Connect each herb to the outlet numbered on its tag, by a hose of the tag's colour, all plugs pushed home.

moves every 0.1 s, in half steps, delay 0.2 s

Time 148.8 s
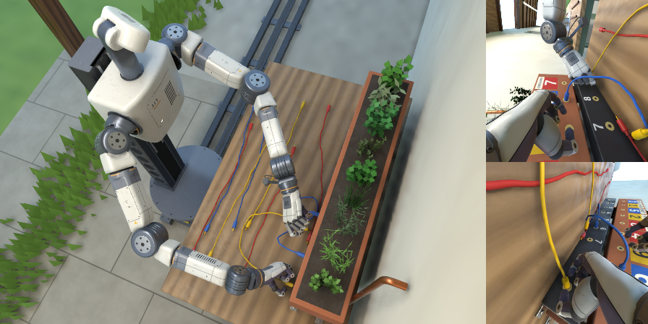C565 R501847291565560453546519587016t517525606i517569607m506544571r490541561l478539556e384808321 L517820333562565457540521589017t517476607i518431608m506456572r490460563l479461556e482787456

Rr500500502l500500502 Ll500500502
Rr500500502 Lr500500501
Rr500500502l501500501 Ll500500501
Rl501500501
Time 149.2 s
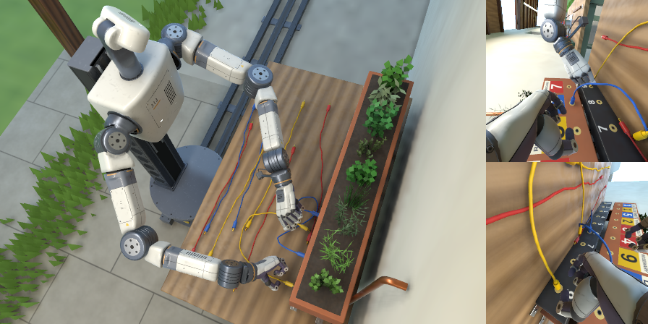C565 R498844293565560453546519587016t517526606i517569607m506544574r490541563l478539558e381807320 L513817336562565457540521589017t517475607i518431608m506457574r490460565l479461558e483787459

Rr500499501
Rr500499501 L499498499
L499498499
hold
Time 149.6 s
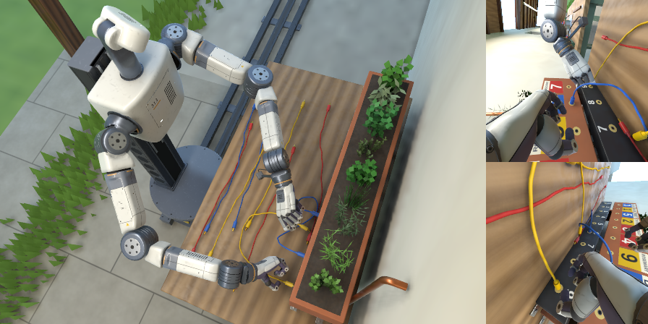C565 R498844293565560453546519587016t517526606i517569607m506544574r490540566l479539559e381807320 L513817336562566457540521589016t517475607i518431608m506457574r490460566l478461559e483787459

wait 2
Rt500499501i500501502m500500501
Rt501494509i500508511m499501512
Rt500481517i501522517m498513534
Rt500470516i504531514m499544547
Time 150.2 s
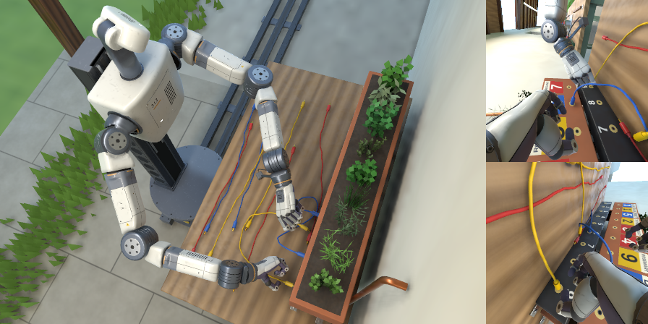C565 R498844293565560453546519587016t517526606i517569608m506544574r490540566l479540559e381807320 L513816336562566457540521589016t517475607i518431608m506457574r490460566l478461559e483787458

Rt498470508i506523506m501557537
Ri506510500m502541516
Rt498492498i503505498m502525501
Ri501504499
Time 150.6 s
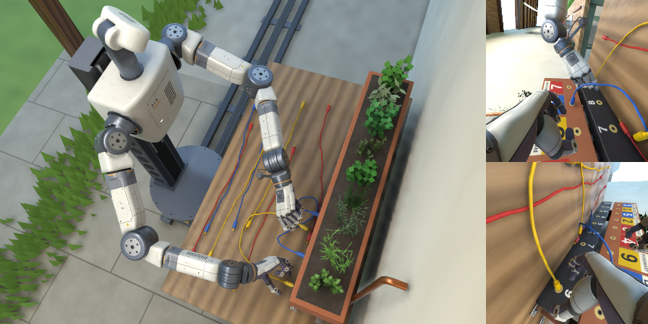C565 R498844293565560453546519587080t517496625i520601626m505582624r490540566l479540559e381807320 L513816336562566457540521589016t517475607i518431608m506457574r490460566l478461559e483787459

hold
Rm500502500
Rt500508501i500494501m500494500
R499500499496498499500t500516501i500485501m500487500
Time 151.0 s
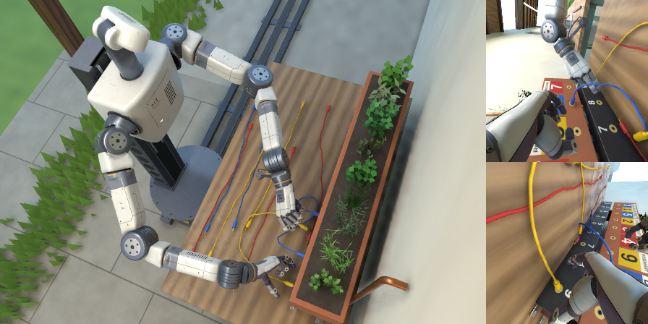C565 R498844293565560453546519587096t515488623i523606624m507606625r490540566l479540559e381807320 L513816336562566457540521589016t517475607i518431608m506457574r490460566l478461559e483787459

R497498500491496498500t500515501i500485501m500488500
R496498502484494497500t500512500i500488500m500487500
R496500502481492497500t500513500i500488500m500488500
R496502502480492495500t500514500i500488500m500488500e486496495
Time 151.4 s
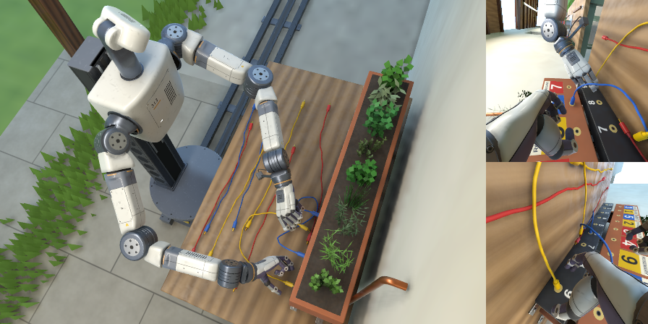C565 R497843293566557452545522587074t515504624i523591625m507594625r490540566l479540559e380807320 L513816336562566457540521589016t517475607i518431608m506457574r490460566l478461559e483787459

R496500502481492494500t500513500i500488500m500488500
R496500502481492494500t500510500i500488500m500488500
R496500502481492497500t500509500i500489500m500488500
R496500502481490497500t500502500i500495500m500495500
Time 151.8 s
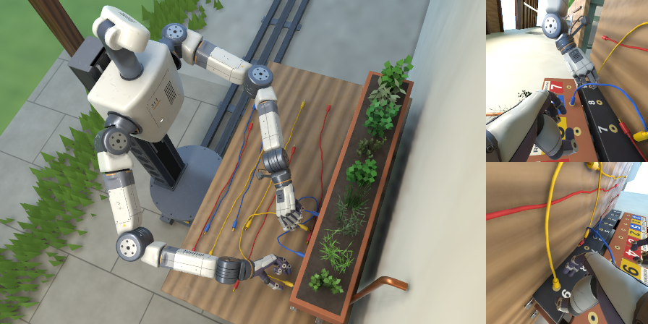C565 R497843294572547448540534585040t515520624i523574626m506576625r490540566l479540559e377807319 L513816336562566457540521589016t517475607i518431608m506457574r490460566l478461559e483787459

R497500500480490495500t500503500i500497500m500495500
R497500500481492494500i500498500m500499500
R496498502481492494500t501509498i500494499m500496499r500500498l500500499
R494500500480492495500t500503499i500498499m500498499r500501500l500499500
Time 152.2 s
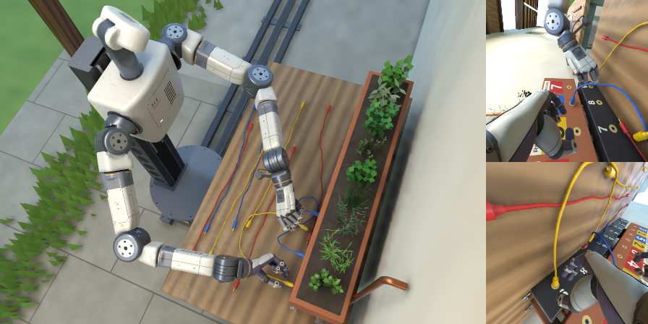C565 R496843294576538447536543583029t515524624i523568626m506569625r490540566l479540559e375807319 L513816336562566457540521589016t517475607i518431608m506457574r490460566l478461559e483787459

R494500500480492495500t500499500i500501500m500499500r500500501
R496500502481492497500t500497501r500500501l500500501
R497500500483492495500t500498501
R497500500481490494500
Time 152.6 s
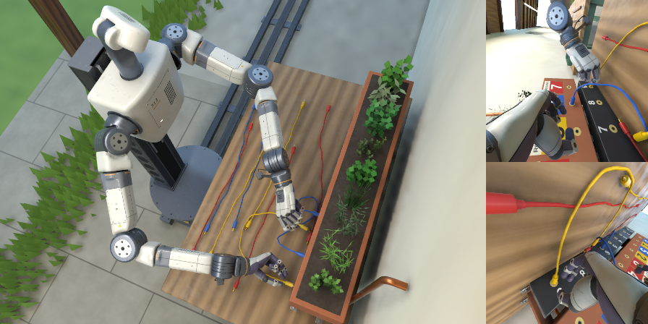C565 R495842294580527447533554577025t515527624i523566625m506567625r490540566l479539560e371808319 L513816336562566457540521589016t517475607i518431608m506457574r490460566l478461559e483787458

R497500500480490495500
R497502500481492497500
R497506500487494496500
R500512497491498498500
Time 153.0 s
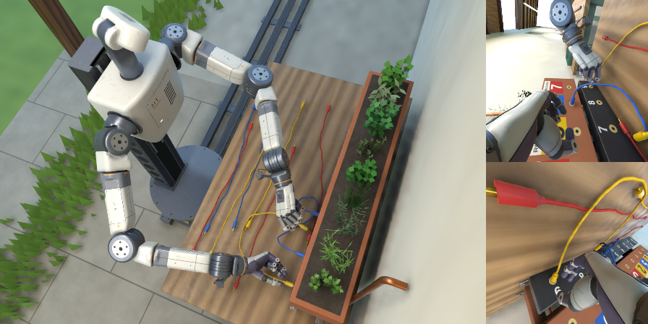C565 R495842294584518449530563572026t515526624i523567625m506567625r490540566l478539560e370808319 L513816336562566457540521589016t517475607i518431608m506457574r490460566l478461559e483787459

R503518494
R504522496500500500500
R504524496t500505500i500496500m500496500
R504522496t500506500i500496500
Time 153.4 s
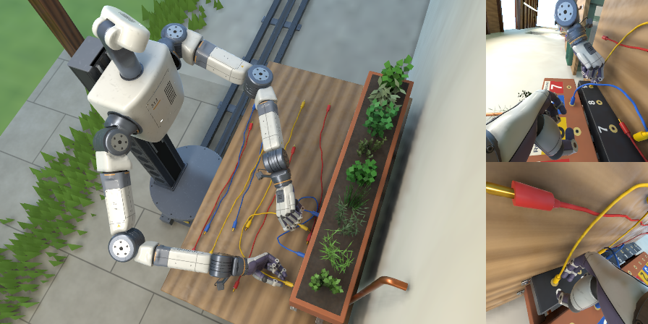C565 R495845293585514450530566569026t515526624i523567625m506567625r490540566l478539560e370809320 L513816336562566457540521589016t517475607i518431608m506457574r490460566l478461559e483787459

R504518496i500495500m500496500
R501510496t500505500i500495500m500496500
R500504500t500504500i500495500m500496500
Rt500505500i500495500m500496500
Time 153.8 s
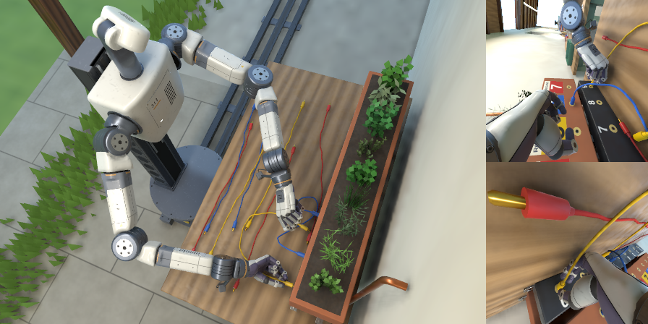C565 R496849292585514450530566569016t515532624i523562625m506563625r490540566l478539560e371811320 L513816336562566457540521589016t517475607i518431608m506457574r490460566l478461559e483787458

Rt500505500i500495500m500495500
Rt500505500i500495500m500495500
Rt500505500i500494500m500495500
Rt500502500i500497500m500499500
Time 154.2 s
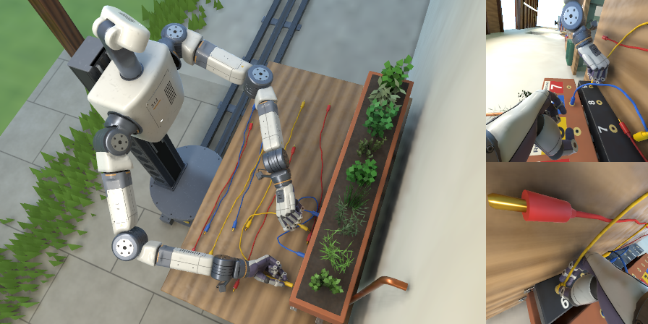C565 R496849293585514450530566569004t515538625i524556626m506558625r490540566l478539560e371811321 L513816336562566457540521589016t517475607i518431608m506457574r490460566l478461559e483787458

Rt501510497i499494498m499495498r500500499l500500499
R501496499t502519493i498490496m499490496r500500497l501500497
R503494497t502526489i497487494m499487494
R505494497r500500497l501501497
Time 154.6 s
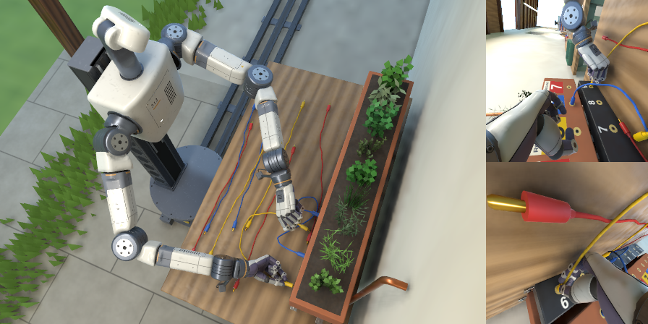C565 R496849293585515450530566569000t515539625i524554626m506556626r490540566l478539559e371811321 L513816336562566457540521589016t517475607i518431608m506457574r490460566l478461559e483787458

R511496494i496488495r500500497l501500497
R512498492t502523490r500500497l500500498
R515498489r500500497l500500498 L501502499
Rr500500497l500500498
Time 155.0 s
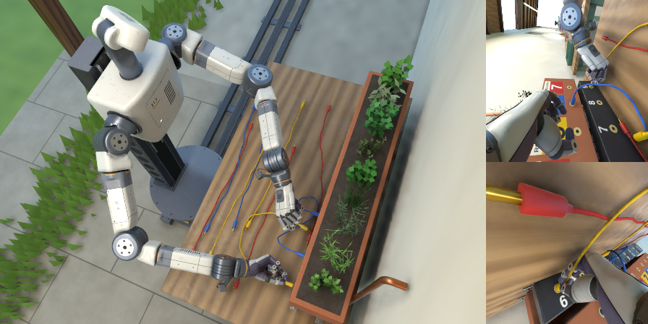C565 R496848293586515450529565570000t515542624i524553626m506556626r490540561l479540555e372811321 L513816336562565457540521589016t517475607i518431608m506457574r490460566l478461559e483787458

hold
Rr500501498l500501498
hold
hold
R509502484r500501499l500501499
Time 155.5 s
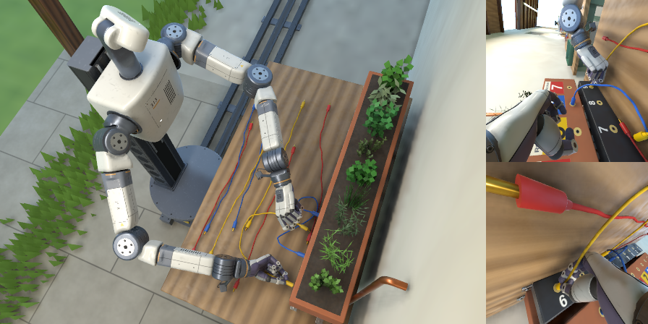C565 R497848293586515451529565570000t515543624i524554626m505555626r490541558l478541552e373811321 L513816336562565457540521589016t517475607i518431608m506457574r490460566l478461559e483787459

R509500481
R513500479
R522502479r499501499
R527502479
R531500477
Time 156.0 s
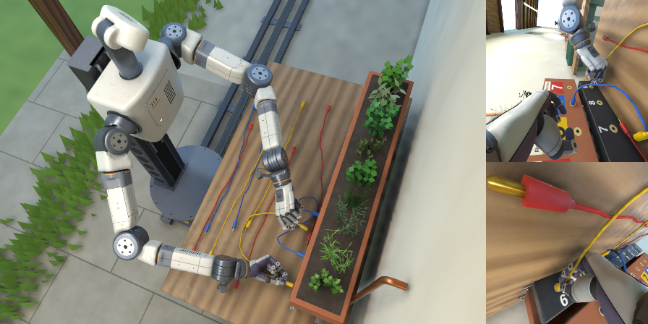C565 R497848292586515451529565570000t516543624i524555626m505555625r490541557l478541551e373811321 L513816336562565457540521589016t517475607i518431608m506457574r490460566l478461559e483787459

R526502480
R524502479t502518492m500495498r500501500
R524500482
R526498486
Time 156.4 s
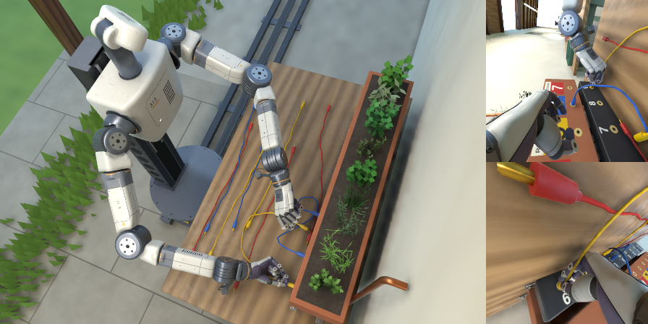C565 R498848291586515451529565570000t516546623i525555626m505549623r490542556l478542551e375811321 L512815336562565457540521589016t517475607i518431608m506457574r490460566l478461559e483787458

R528502487t501512495i497488496m501497499
R528506487t500507498i497491497m501500501r500500501l501500501
R526504486t500503499i498493498m501502501r500499502l501499502
R526504483r500499503l501499503
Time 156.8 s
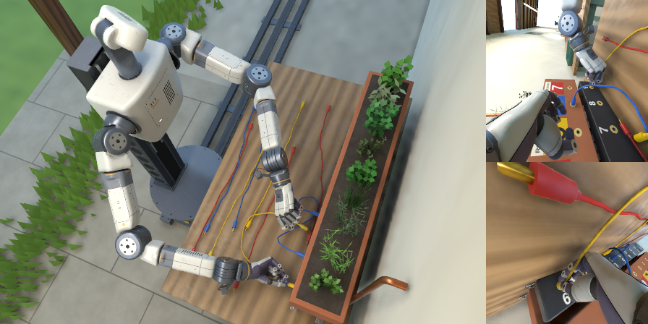C565 R498848291586516451528565570000t516546623i525555626m505549623r490543556l478542551e375811321 L512816336562565457540521589016t517475607i518431608m506457574r490460566l478461559e483787458

R524502482
Rr500499503l500499502
hold
hold
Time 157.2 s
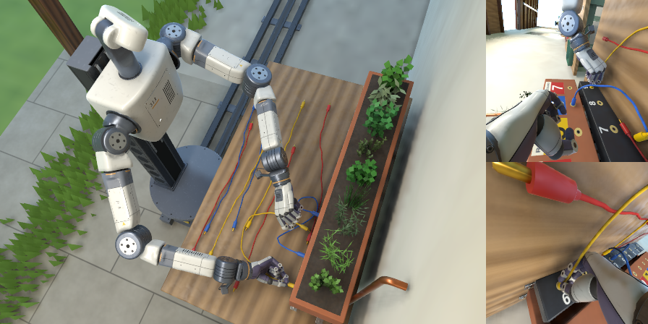C565 R498847291586516451529565570000t516545623i526555627m506549622r490541561l479540555e375811321 L512816336562565457540521589016t517475607i518431608m506457574r490460566l478461559e483787459

R518502489
R511502494l501500501
R508502497t499499500i498497498m501505502r500500501l501500502
R505502497t499489501i499505499m501512502r500500502l500500502
Rt499483501i498511499m501517502r500500502
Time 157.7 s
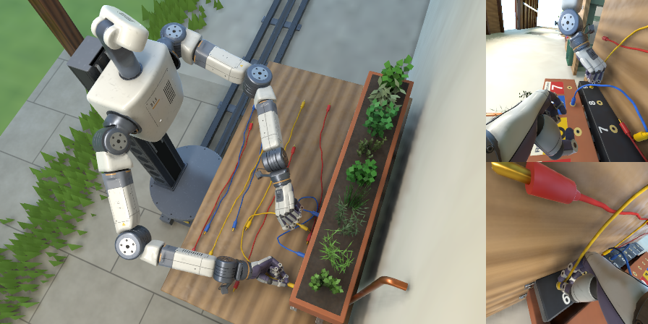C565 R498847291585515450529565570000t516545623i526555627m506550623r490541561l479540555e374811321 L513816336562565457540521589016t517475607i518431608m506457574r490460566l478461559e483787459

R504502498t499484501i498511499m501518503r500500502l500500502
Ri498509499m501518504r500500502
Ri498507500m501517504r500500502
Ri498503500m500507502l500500501
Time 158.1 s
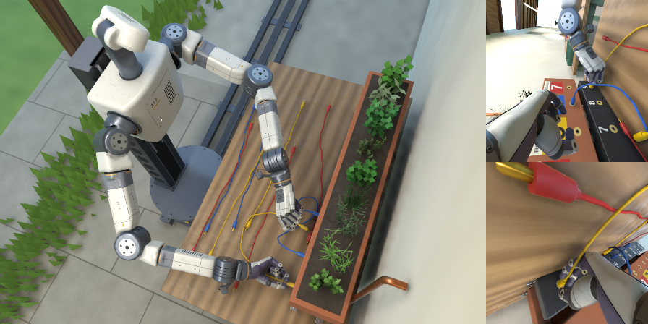C565 R498847290585514450530566569016t515530624i525564625m506557622r490541564l478540558e374811321 L513816336562566457540521589016t517475607i518431608m506457574r490460566l478461559e483787459

R499498501i500499500m500498500r500499501
R489488509m500495499
R481478515i501498500
R477468520m500498500
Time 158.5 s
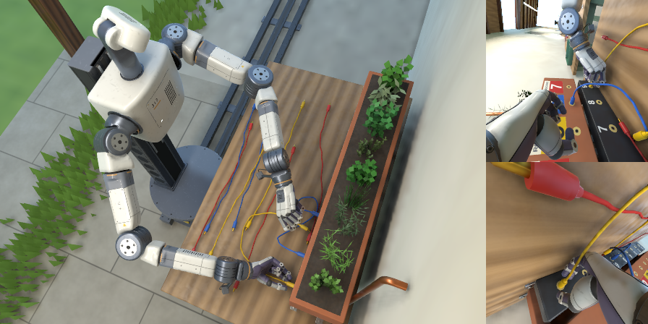C565 R498847291585514450530566569029t515526624i523569625m506571626r490540566l478539559e373811321 L513816336562566457540521589016t517475607i518431608m506457574r490460566l478461559e483787459

R480466520
R486476512i500499500
hold
hold
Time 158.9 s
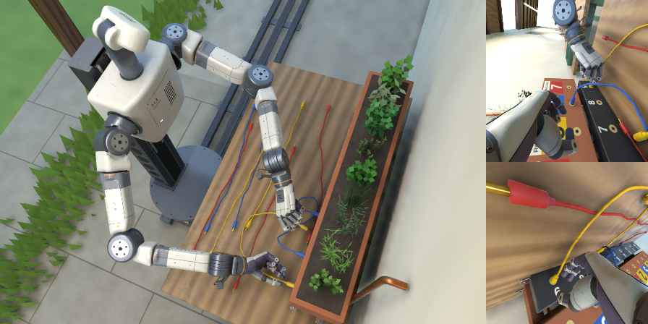C565 R494841295585514450530566569027t515526624i524568625m507568625r490540566l478539559e368808318 L513816336562566457540521589016t517475607i518431608m506457574r490460566l478461559e483787459

hold
hold
R500498500 L491508510505502497500
L480518522514502494500
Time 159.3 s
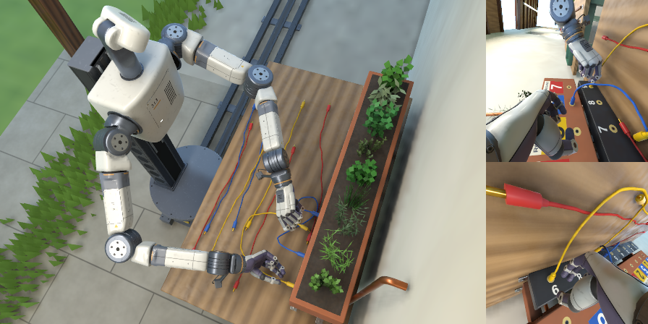C565 R494841295585515450530566569026t515526624i524567625m507568625r490540566l478539559e367808318 L513817336562566457540521589016t517475607i518431608m506457574r490460566l478461559e483787459

L468530536522504490500
L463542542525504487500
L472560537519504490500
L487578529512504495500
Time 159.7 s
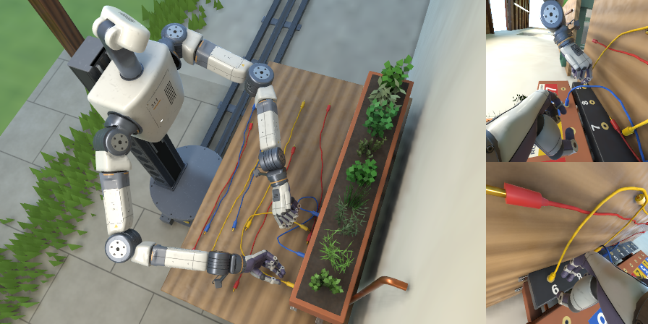C565 R494840295585514450530566569026t515526624i524567625m507568625r490540566l478539559e367808318 L509820340564567462542511590016t517475607i518431608m506457574r490460566l478461559e484787461

L498590523507504498500
L501590520501504499500
L502574515500504500500
L501554511e496520507
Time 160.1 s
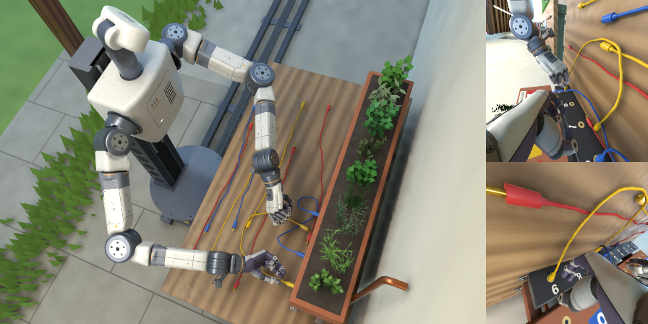C565 R494840295585514450530566569026t515526624i524567625m507568625r490540566l478539559e368808318 L506835347566567466545500589016t517475607i518431608m506457574r490460566l478461559e484793465

Re501494496 L499528504
hold
hold
hold
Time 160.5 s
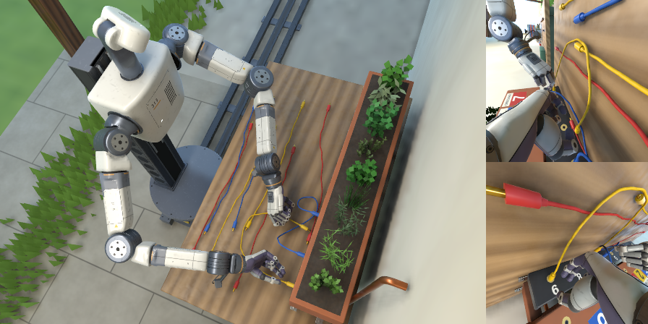C565 R494840295585515450530566569026t515526624i524567625m507568625r490540566l478539559e367807318 L506847349566567465547500588016t517475607i518431608m506457574r490460566l478461559e483799467

L500514497
L498530496
L498544496
L498544496t500495500i500505500
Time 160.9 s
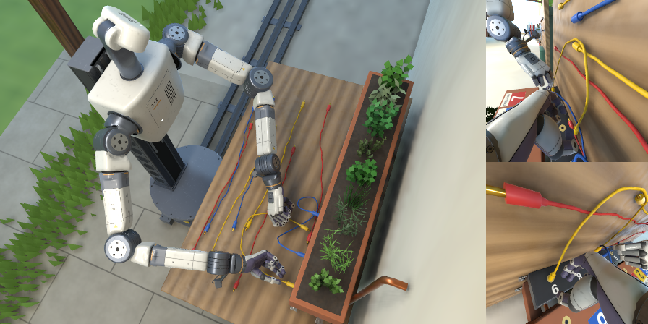C565 R494840295585514450530566569026t515526624i524567625m507568625r490540566l478539559e367807318 L506850349566567465547500588016t517475607i518431608m506457574r490460566l478461559e482800466

L497532497
L499516499i500505500
Li501506500
Lt501499500
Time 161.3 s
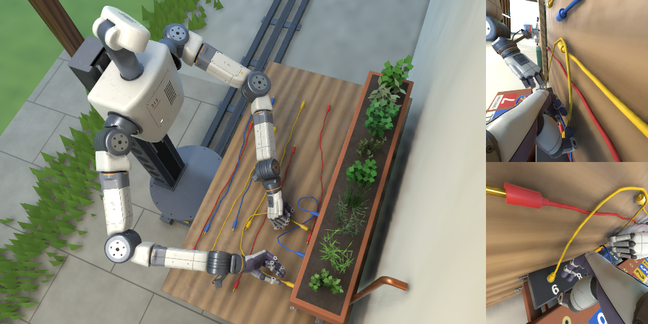C565 R494840295585514450530566569026t515526624i524567625m507568625r490540566l478539559e367807318 L505856348566567465547500588010t517471607i518435608m506457574r490460566l478461559e480803465

Lt501498500i501506500
L501502501t500497499i500506499
Lt500496500i500506500
Lt500496500i501505500
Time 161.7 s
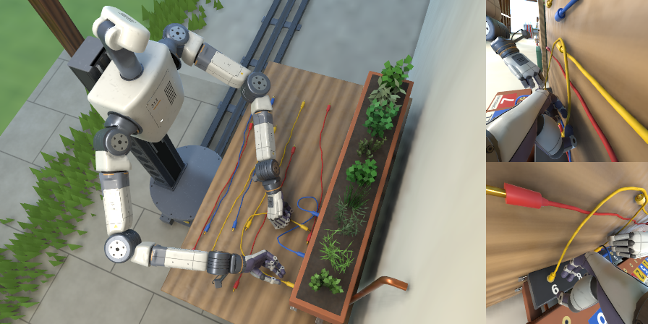C565 R494840295585514450530566569026t515526624i524567625m507568625r490540566l478539559e367807318 L505857348566567465547500588005t518469607i519441608m506457574r490460566l478461559e479804465

Lt500496500i501505500
Li501505499
Lt500497500i501505499
Lt500496499i501505498
